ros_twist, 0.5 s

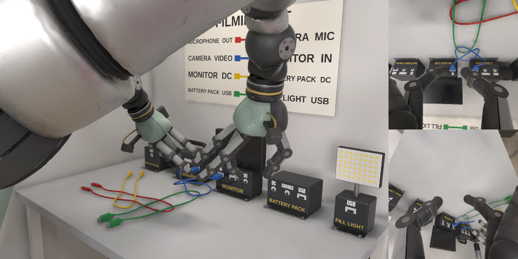R 525 -171 192, 17 20 -97, -77 64 0, 35, tips 0 -27 145, 23 100 131, 0 26 147, -23 102 129. L 616 138 139, 55 -6 -83, 13 99 1, 21, tips 0 22 144, 23 -101 130, 0 -17 145, -23 -102 130. Base. Camera -11 -515 395, 72 66 -20, 68 -74 0

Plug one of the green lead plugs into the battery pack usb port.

right_twist: {linear: {x: 0.000, y: 0.000, z: 0.000}, angular: {x: 0.00, y: 0.00, z: 0.00}}
right_gripper: {position: 0.035}
right_thumb: {thumb_x: 0.000, thumb_y: 0.000, thumb_z: 0.000}
right_index: {index_x: 0.000, index_y: 0.000, index_z: 0.000}
right_middle: {middle_x: 0.000, middle_y: 0.000, middle_z: 0.000}
right_ring: {ring_x: 0.000, ring_y: 0.000, ring_z: 0.000}
left_twist: {linear: {x: -0.240, y: 0.042, z: -0.021}, angular: {x: 0.04, y: 0.41, z: 0.08}}
left_gripper: {position: 0.026}
left_thumb: {thumb_x: 0.000, thumb_y: 0.014, thumb_z: 0.005}
left_index: {index_x: 0.000, index_y: -0.007, index_z: -0.005}
left_middle: {middle_x: 0.000, middle_y: -0.025, middle_z: 0.008}
left_ring: {ring_x: 0.000, ring_y: -0.006, ring_z: -0.005}
cmd_vel: {linear: {x: 0.000, y: 0.000}, angular: {z: 0.000}}
